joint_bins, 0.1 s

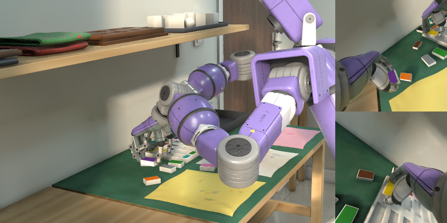R joints 122 3 -102 84 -128 73 -93, 573 112 31, -1 0 -100, 100 6 -1, 54, tips 15 12 125, 24 81 125, 7 82 125, -10 41 61. L joints 25 65 19 131 56 -82 32, 440 350 88, 0 0 -100, -100 -5 0, 41, tips 15 -18 124, 24 -74 125, 6 -74 125, -10 -43 55. Torso joints 317. Base. Camera -378 1435 544, 55 -80 -23, -83 -56 -3

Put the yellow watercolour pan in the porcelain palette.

129 128 129 129 129 129 128 146 128 128 128 128 128 128 127 128 128 128 128 128 128 128 128 128 128 128 128 71 128 128 128 128 128 128 128 128 128 128 128 128 128 128 128 128
